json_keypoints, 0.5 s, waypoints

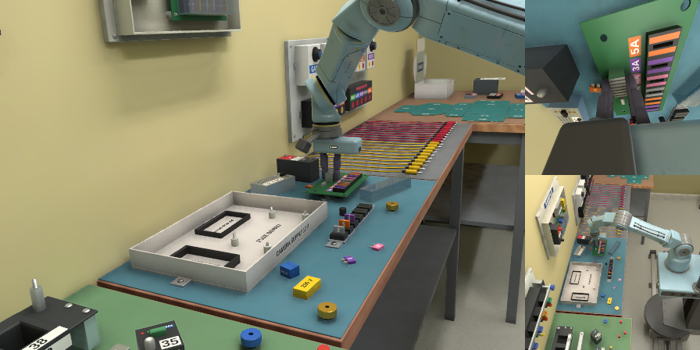R 629 -180 28, 0 0 -100, -100 0 0, 17. Base. Camera 230 855 342, 47 -84 -27, -88 -47 -6
{"arm": {"points": [629.1, -180.3, 147.6, 647.7, -180.1, 27.6, 610.9, -180.1, 27.6]}, "base": [0.0, 0.0, 0.000]}

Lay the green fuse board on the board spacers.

{"arm": {"points": [633.9, -137.8, 177.2, 644.1, -137.6, 57.2, 624.1, -137.6, 57.2]}}
